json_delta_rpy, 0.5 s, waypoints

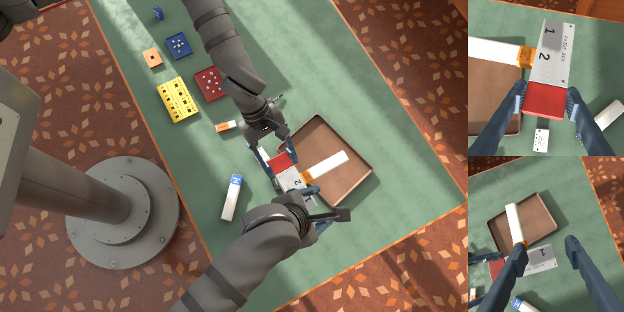R 729 -13 277, 47 32 -82, 46 -88 -9, 54. L 654 102 162, 45 -46 -77, -78 -62 -9, 54. Camera 566 -124 1055, -4 25 -97, 99 11 -1

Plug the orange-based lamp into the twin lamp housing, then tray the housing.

{"right": {"position": {"x": 0.0, "y": -0.1, "z": 0.2}}, "left": {"position": {"x": 68.5, "y": 81.5, "z": -79.5}, "rotation": {"roll": -1.4, "pitch": -2.5, "yaw": 11.5}, "grip": 0.36}}
